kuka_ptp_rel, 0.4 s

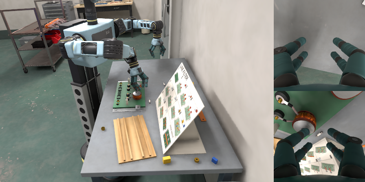R joints 96 1 -114 114 -112 85 -132, 357 15 81, 40 -17 -90, 37 93 -1, 37, tips 19 -28 132, 19 25 131, -19 25 131, -19 -25 131. L joints 115 110 -114 134 -97 96 -108, 299 402 150, 0 0 -100, -69 -73 0, 56, tips 18 36 131, 19 -36 131, -19 -36 131, -19 35 131. Torso joints 747. Base. Camera 882 -922 713, -44 73 -53, 87 48 -6

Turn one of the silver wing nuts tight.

R: PTP_REL {A1 0.50, A2 1.31, A3 -0.59, A4 5.04, A5 -0.87, A6 0.64, A7 3.58}
R: GRIP(32.9)
L: PTP_REL {A1 0.01, A2 0.16, A3 0.07, A4 0.17, A5 -0.02, A6 0.07, A7 0.01}
L: GRIP(56.1)
